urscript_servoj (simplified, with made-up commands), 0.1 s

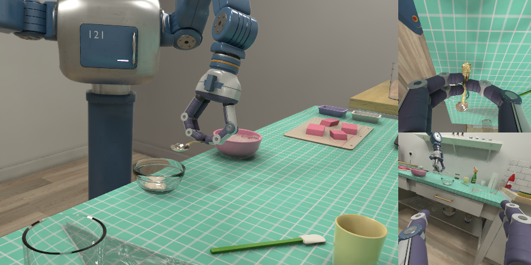R joints 105 43 67 69 -89 -71, 605 -337 47, 43 90 -5, 88 -40 27, 126, tips 0 -75 146, 12 74 147, -12 74 147. L joints 140 5 93 17 -37 -152, 620 201 78, 20 -23 -95, 71 71 -2, 2, tips 0 10 130, 12 -9 130, -12 -8 131. Torso joints 660. Camera 1411 38 325, -95 18 -27, 17 98 7
right: servoj([1.8364, 0.7468, 1.1704, 1.2099, -1.5481, -1.2379])
right: rq_move(0)
right: set_thumb([0.000, -0.075, 0.146])
right: set_index([0.012, 0.074, 0.147])
right: set_middle([-0.012, 0.074, 0.147])
left: servoj([2.4455, 0.0897, 1.6212, 0.2985, -0.6386, -2.6460])
left: rq_move(252)
left: set_thumb([0.000, 0.010, 0.130])
left: set_index([0.012, -0.009, 0.130])
left: set_middle([-0.012, -0.008, 0.131])
set_torso([0.660])

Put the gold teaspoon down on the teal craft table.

right: servoj([1.8346, 0.7463, 1.1685, 1.2109, -1.5491, -1.2373])
left: servoj([2.3730, 0.1636, 1.5304, 0.1728, -0.6662, -2.6477])
left: rq_move(254)
left: set_thumb([0.000, 0.008, 0.128])
left: set_index([0.012, -0.006, 0.128])
left: set_middle([-0.012, -0.005, 0.129])
